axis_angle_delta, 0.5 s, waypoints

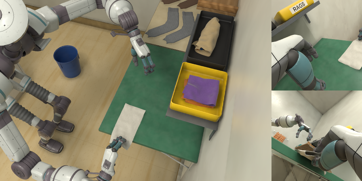R 736 -147 812, 18 94 -31, 5 30 95, 0, tips 23 48 153, 32 64 155, 7 61 154. L 729 211 988, 13 -19 -97, -82 53 -21, 75, tips 21 -10 153, 30 -106 154, 5 -106 154. Base. Camera 962 -535 1918, -19 53 -83, 95 32 -1

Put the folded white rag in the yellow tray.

right position: -0.1 0.2 1.2; rotation: 0.31 -0.75 0.59 0.1; thumb: 0.2 2.7 -1.1; index: -0.3 -1.8 -0.8; middle: 0.0 -0.9 -0.5
left position: 0.0 0.1 -0.1; gripper: 7.5; thumb: 0.0 0.0 0.0; index: 0.0 0.0 0.0; middle: 0.0 0.0 0.0
base: 0.0 0.0 0.0
